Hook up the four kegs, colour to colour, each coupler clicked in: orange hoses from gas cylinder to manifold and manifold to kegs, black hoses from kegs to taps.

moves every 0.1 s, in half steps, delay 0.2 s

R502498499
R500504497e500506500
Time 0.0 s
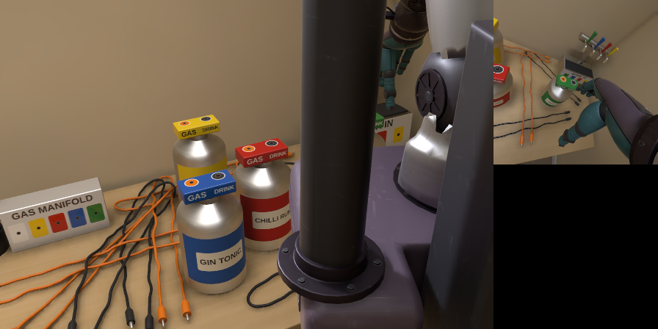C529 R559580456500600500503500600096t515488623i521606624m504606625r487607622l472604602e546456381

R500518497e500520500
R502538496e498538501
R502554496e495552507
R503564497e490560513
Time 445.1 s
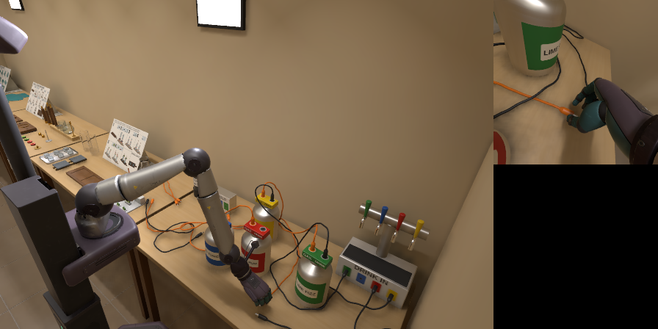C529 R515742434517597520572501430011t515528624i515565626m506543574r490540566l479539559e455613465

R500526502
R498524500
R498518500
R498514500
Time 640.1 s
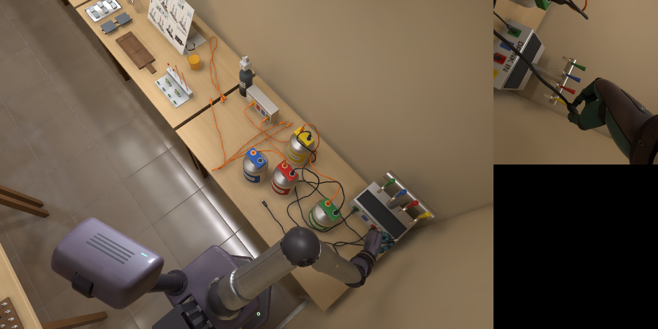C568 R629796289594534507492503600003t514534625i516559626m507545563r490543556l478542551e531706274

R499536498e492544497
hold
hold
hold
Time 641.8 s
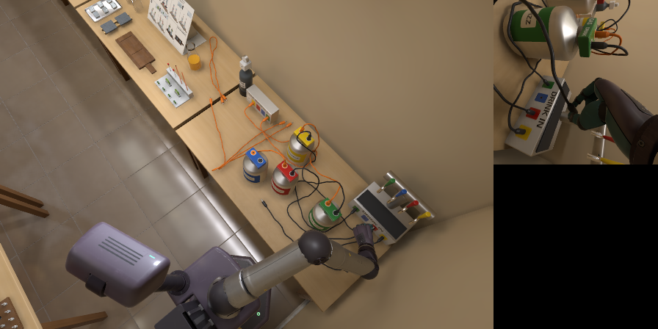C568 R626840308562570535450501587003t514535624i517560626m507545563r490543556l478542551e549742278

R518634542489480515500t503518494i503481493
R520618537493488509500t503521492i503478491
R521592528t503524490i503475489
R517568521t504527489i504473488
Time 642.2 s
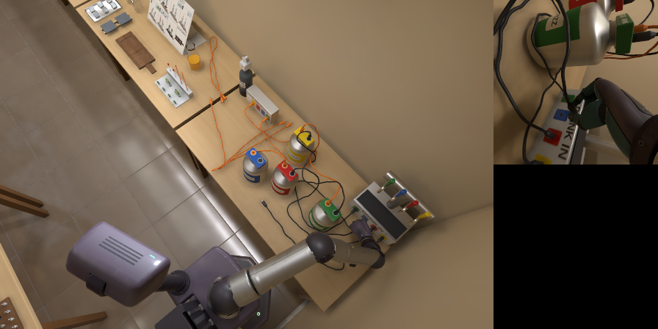C568 R628861316548580537439500579003t514535624i517560626m507545563r490543556l478542551e555761279

R511538511t504529487i506470486
R504518505
Rt503522491i504477490
Rt502514496i503485495m500500499
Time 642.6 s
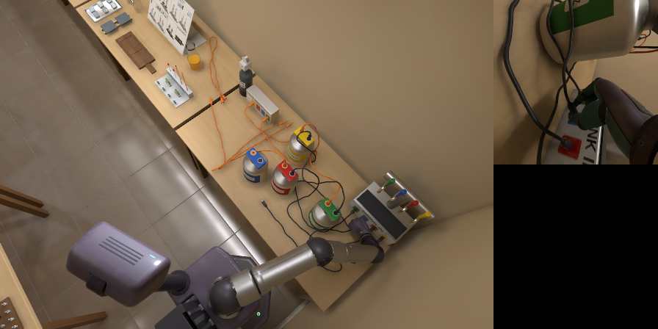C568 R631874320545581537437500578002t514535624i516559626m507545563r490543556l478542551e557777278

Rt502513496
hold
Rt504514495
hold
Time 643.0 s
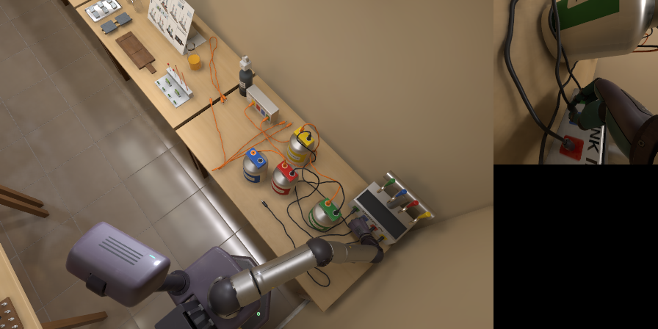C568 R631875320546581537437500578002t513535624i518560626m507545562r490543556l478542551e557778277

hold
hold
hold
hold
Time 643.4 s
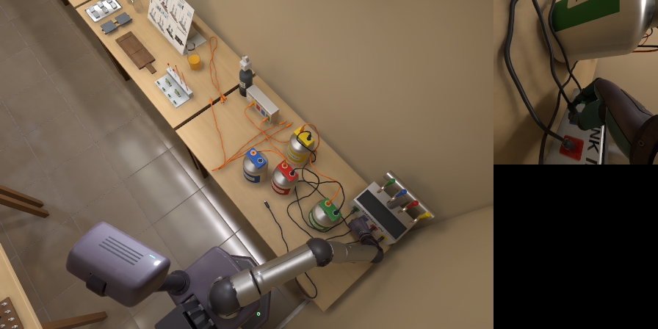C568 R631875320546581537437500578003t514535624i517560626m507545562r490543556l478542551e557778277

hold
R501498502
R506496504
R509496505
R509494507
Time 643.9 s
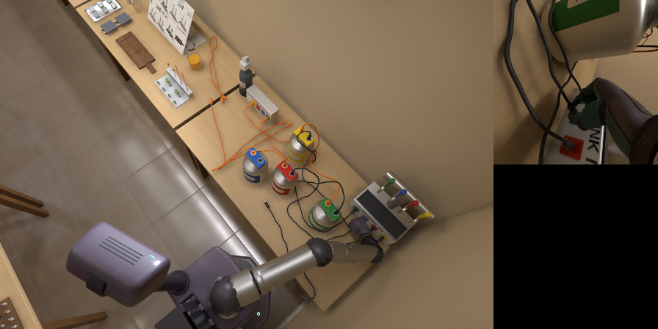C568 R631875320546581537437500578003t514535624i517560626m507545562r490543556l478542551e557778277

R509494507
R510494509
R509498507
R510498509
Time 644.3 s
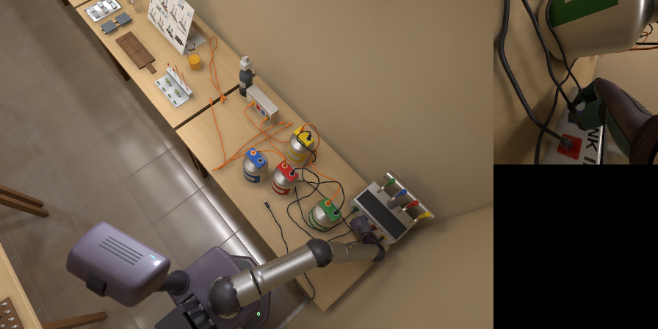C568 R633874321546581537437500578003t514535624i517560626m507545562r490543556l478542551e557780277

R509498507
R510496509
R510496509
R512496508
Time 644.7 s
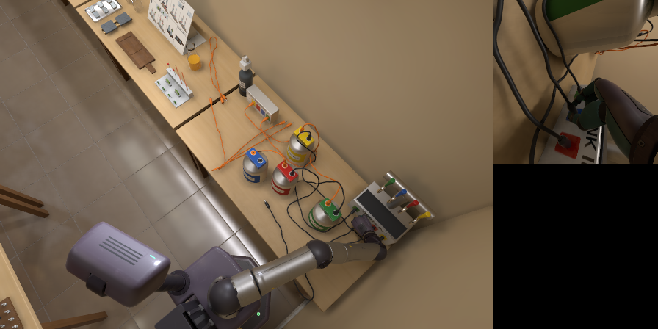C568 R635874323545581537437500578003t514535624i517560626m507545562r490543556l478542551e558783276

R512496508t502516495i502482493m500500501
R513496510t502519493i502479491
R513496510t503522492i503476490
R515494511t503525490i504474488
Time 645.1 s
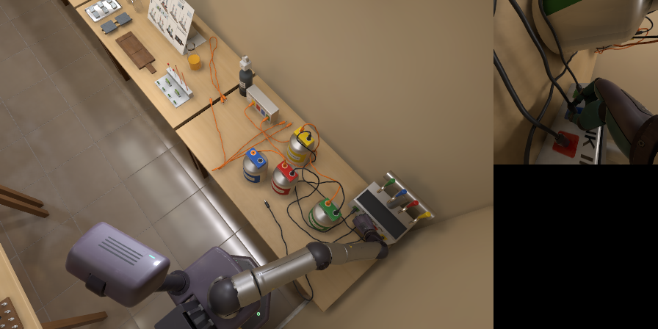C568 R636874324545581537437500577002t515535624i517560626m507545562r490543556l478542551e558787274

R518494512t503528488i506471486
Rt503530486i506469484
R512494508i506469485
hold
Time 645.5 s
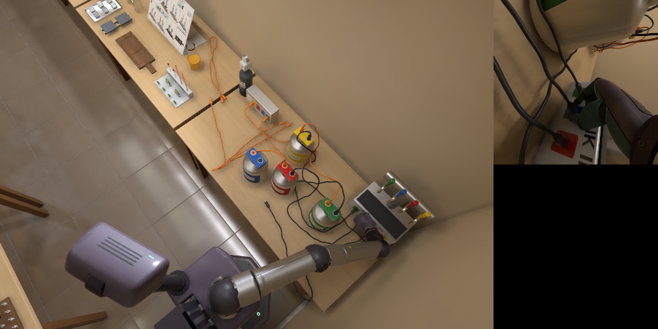C568 R637875325545582537436500577002t516535624i516559626m507545563r490543556l478542551e558790273

hold
R499500498500500500500
hold
R500500500
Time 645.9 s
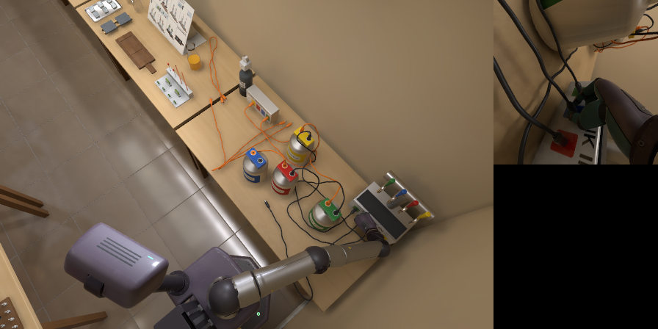C568 R638874325544582537436500577002t517536624i517560626m507545563r490543556l478542551e558792272

hold
hold
R500498500t501517494i502481493
R499498498t500502500i500498500
R497498497t500498500i500502500
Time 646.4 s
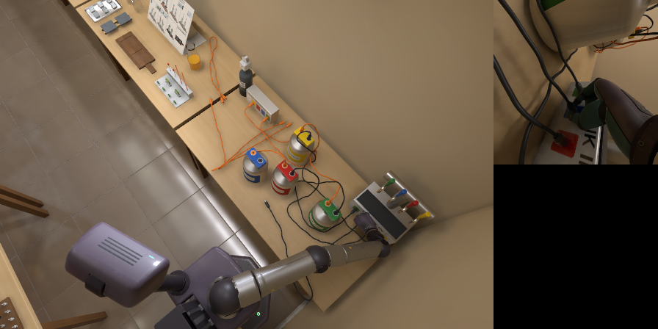C568 R637875325544582537436500577002t516536624i516560626m507545563r490543556l478542551e558791272

R496498495t501496500i501504500
R493500494t500494499i500505499m500500502r500499502l500499501
R491494493t500494500m500498504r500498504l500499502
R484474487t499497500i499502499m499499508r500497505l501498505
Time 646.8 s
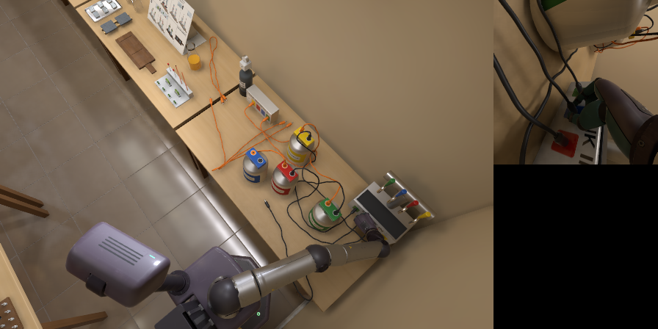C568 R637875325544582537436500577006t516533624i516563626m507545563r490543556l478542551e558789273

R474448480i499500500m499499508r500499506l501499503
R461416469m500499504l501498505
R445392458m500500503r500500502
R435372449i500499500m500500502r500500502l500499504
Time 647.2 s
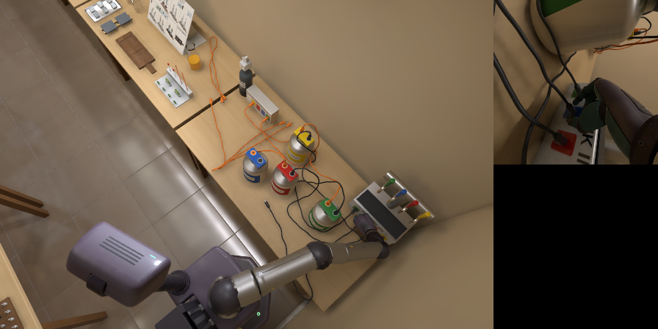C568 R636872323545582537437500577012t516528624i515566625m506543570r490540561l478540555e558782276

R428360443r500500502l500500502
R426356442m500501502r500500502
R425356441r500500502
R425356441
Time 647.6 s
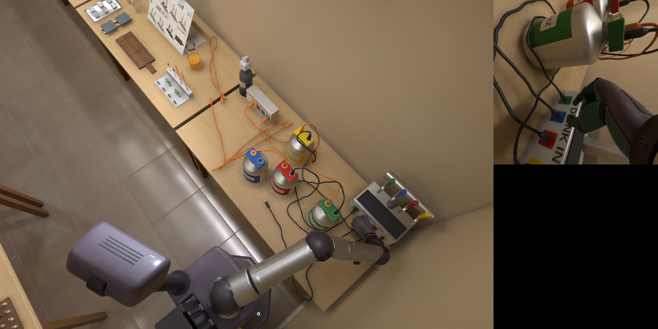C568 R627853316545581537437500577011t515528624i515566626m506543573r490541564l478539559e553757281

R426356438
R425356441
R426356438
R425356441
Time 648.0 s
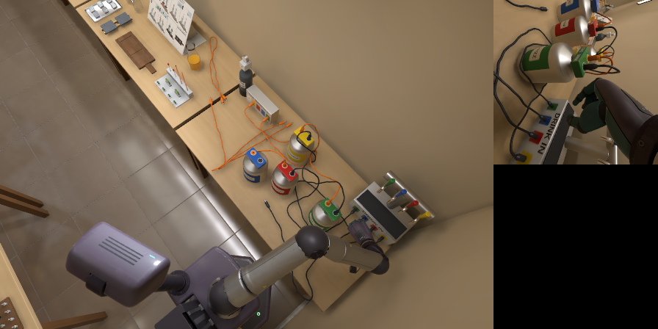C568 R615830307545581537437500577011t515528624i515566626m506544574r490541566l478539559e543733281

R426356438
R426356438
R426356438
R426356438
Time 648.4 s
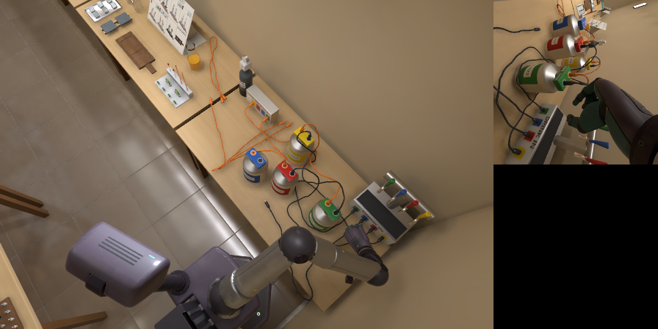C568 R603807298545581537437500577011t515528624i515566626m506544574r490541566l478539559e529714276

R429358439
R435368443
R442384451
R455408460
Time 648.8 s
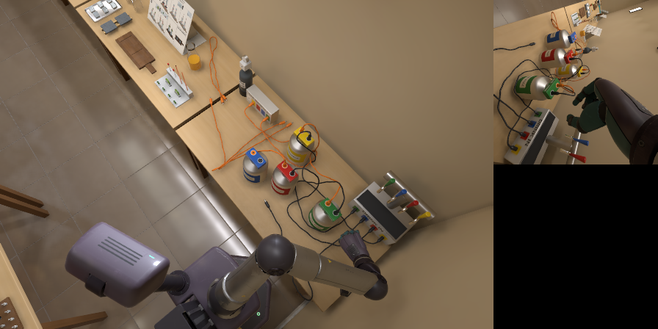C568 R591784288545581537437500577011t515528624i515566626m506544574r490541566l478539559e512700268

R465430469
R479458481
R489478489
hold
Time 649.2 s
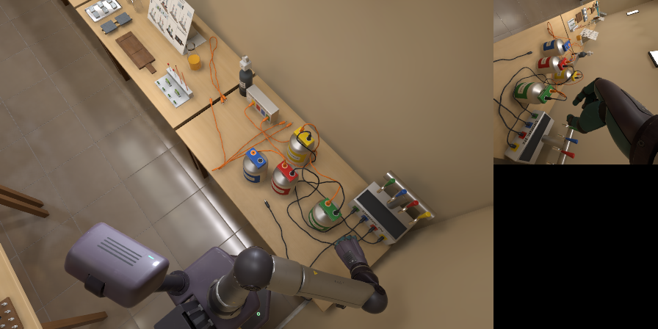C568 R583768281545581537436500577011t515528624i515566626m506544574r490541566l478539559e499694260

hold
hold
B500501500
B498508500
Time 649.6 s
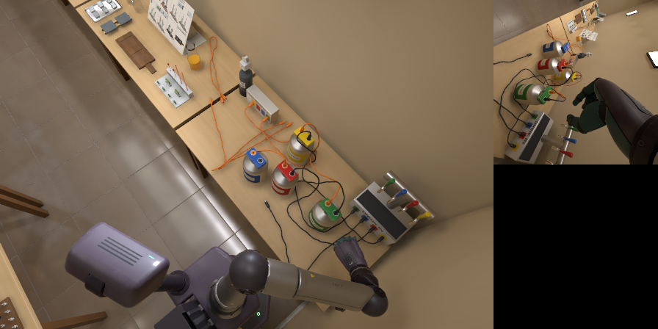C568 R581765280544582537436500577011t515528624i515566626m506544574r490541566l478539559e497693258

B496522500
B493538500
B491550500
B490556500
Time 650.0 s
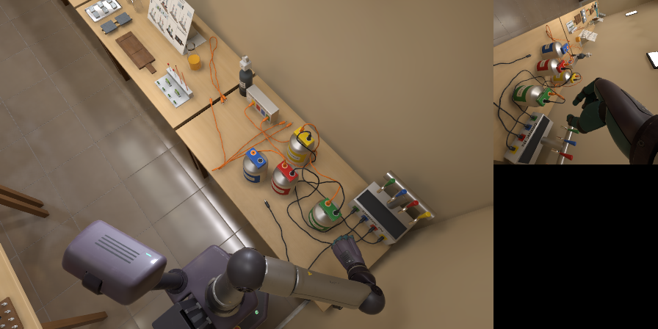C568 R576765285544582537436499577011t515528624i515566626m506544574r490541566l478539559e491693263

B490557500
B490553500
B491545500
B494532500
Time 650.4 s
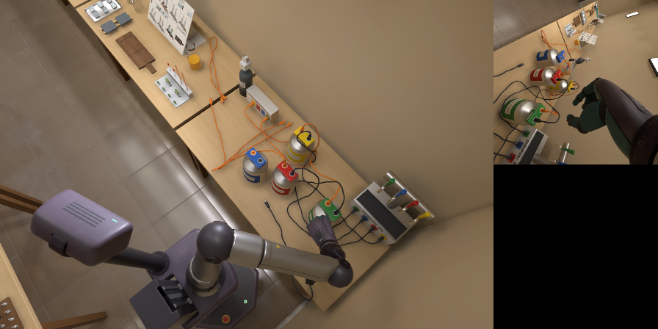C568 R559765300544582537436500577011t515528624i515566626m506544574r490541566l478539559e477693275

B497516500
hold
hold
hold
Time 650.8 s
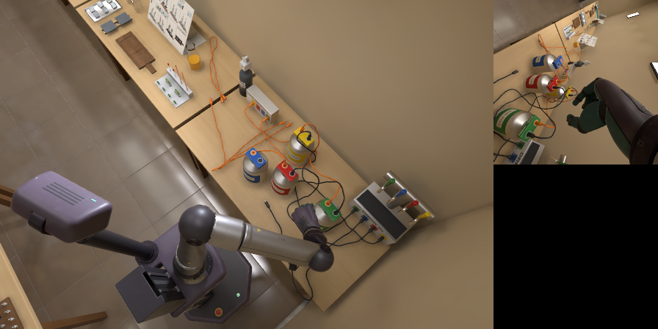C568 R550765307545582537436500577011t515528624i515566626m506544574r490541566l478539559e467693285

hold
hold
hold
hold
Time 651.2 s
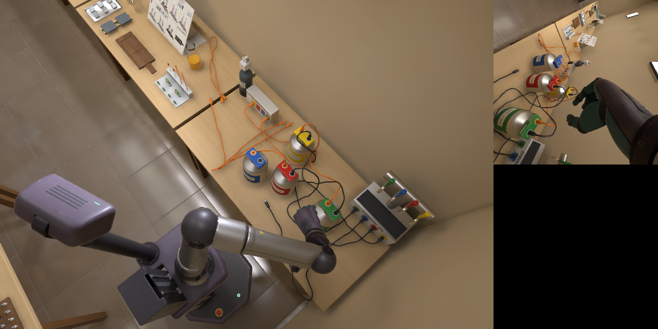C568 R550765307544582537436500577011t515528624i515566626m506544574r490541566l478539559e466693285

hold
Rt500498501i500503501m500500502
Rt499488502i500514502m499500514
Rt499473502i502526502m498518538
Rt500465499i505531499m498544547
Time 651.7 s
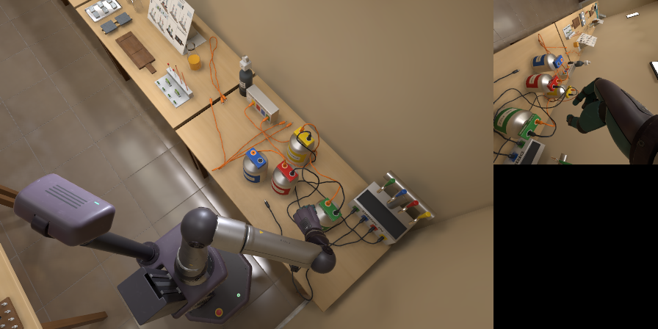C568 R550765307544582537436500577016t515525625i515570627m506543578r490541566l478539559e466693285

Rt501470497i508524497m500555535
Ri507515496m502542515
Rt500493498m502526502
hold
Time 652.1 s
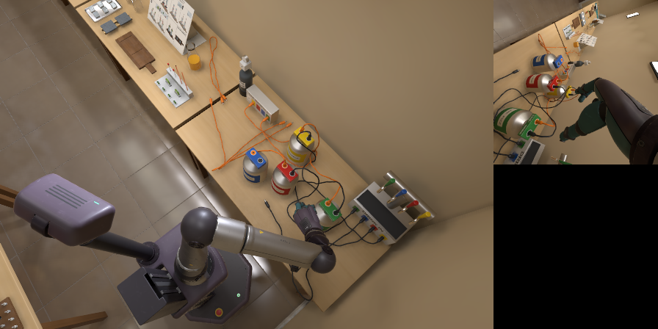C568 R550765307544582537436500577092t515490624i522600626m505595626r490541566l478539559e466693285

Rm500506499
Rt500502501i500501500m500499500
R499502513504500500500t500512502i500491500m500488500
R502506536513502501500
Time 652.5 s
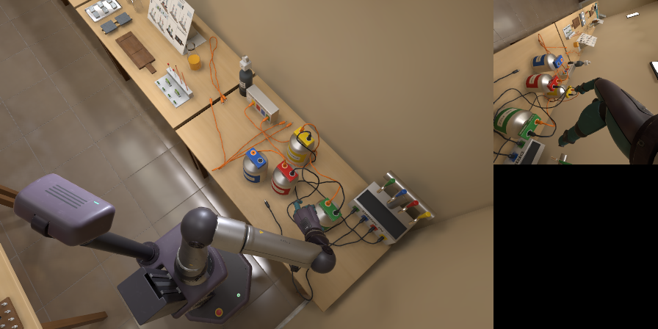C568 R550765307544582537436500577096t515488623i523601626m506606626r490541566l478539559e466693285

R505512568525504502500t500513500i500491499m500489499
R507516595535508505500t500508500i500492499m500489499
R509518613543512508500i500490500m500488500
R508520622548516510500t500504498i500488500m500488500
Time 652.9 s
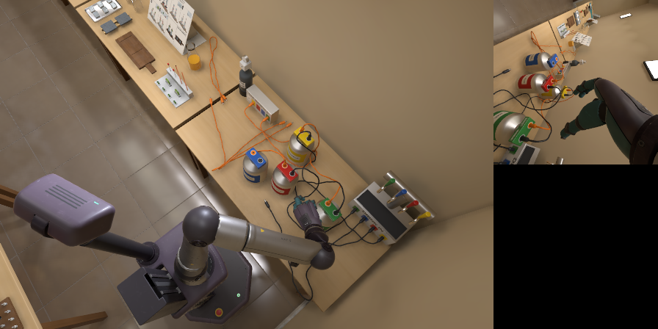C568 R551766316544578545438491578072t515503626i523590625m506591625r490541566l478539559e468694286

R508524622551520513500t500509499i500488500m500488500
R509528620552526515500t500511500i500488500m500488500
R512534610549532518500t500512500i500488500m500488500
R515540598546538522500t500511500i500495500m500490500
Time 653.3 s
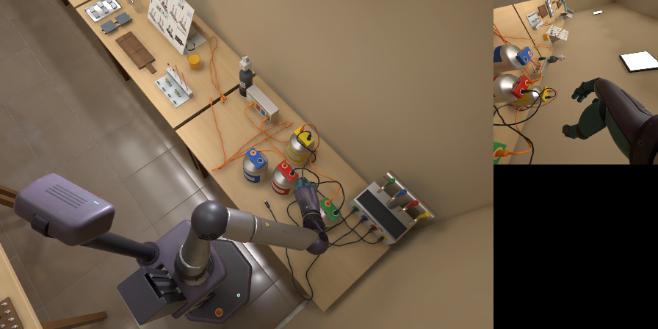C568 R553770337544567559448466578049t515511624i523575626m506576625r490541566l478539559e473697291

R517550582542542528500t500510500i500494500m500495500
R520562568537546530500t500510500m500497500
R520576552530550535500t500503499i500495499m500497499
R518590538524552536500t499500500i500499500m500499500
